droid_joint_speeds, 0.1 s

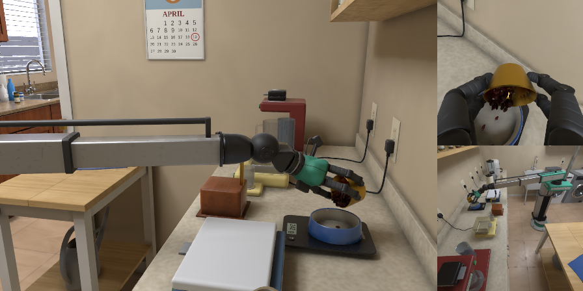R joints 74 271 310 6 -29 58, 415 -1224 131, 29 -83 -48, -78 -49 39, 55, tips 19 -35 146, 18 36 146, -18 39 146, -18 -40 146. Torso joints 818. Camera -484 -1092 474, 94 21 -26, 21 -98 0

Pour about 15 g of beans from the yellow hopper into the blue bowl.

[0.00, 0.000, 0.000, 0.00, 0.00, 0.00, 0.68, 0.000, 0.000, 0.000, 0.000, 0.000, 0.000, 0.000, 0.000, 0.000, 0.000, 0.000, 0.000, 0.000]
